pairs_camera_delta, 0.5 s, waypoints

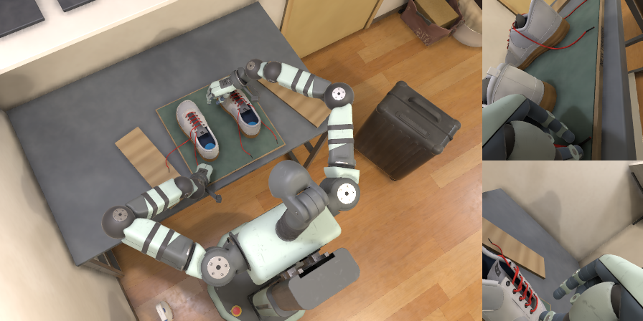R -97 -208 1478, -35 43 83, -90 9 -42, 9, tips 12 24 105, 13 55 105, 6 37 62, -8 33 55. L -128 68 1540, -7 35 94, -25 90 -35, 1, tips 12 -30 104, 13 -49 105, 5 -37 60, -8 -34 53. Base. Camera 2260, 6 -35 -94

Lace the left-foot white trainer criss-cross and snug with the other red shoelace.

R: position x=+0 y=+0 z=+0 grip=+1 thumb thumb_x=+0 thumb_y=-1 thumb_z=-1 index index_x=-1 index_y=+0 index_z=+0 middle middle_x=+0 middle_y=+0 middle_z=-1 ring ring_x=+0 ring_y=+0 ring_z=+0 | L: position x=-1 y=-4 z=-7 rotation rx=+0.1 ry=+0.0 rz=+0.1 grip=+5 thumb thumb_x=+0 thumb_y=+4 thumb_z=+0 index index_x=-1 index_y=-3 index_z=+0 middle middle_x=+0 middle_y=+1 middle_z=+3 ring ring_x=+0 ring_y=+0 ring_z=+2 | base forward=+0 left=+0 turn_left=+0.0
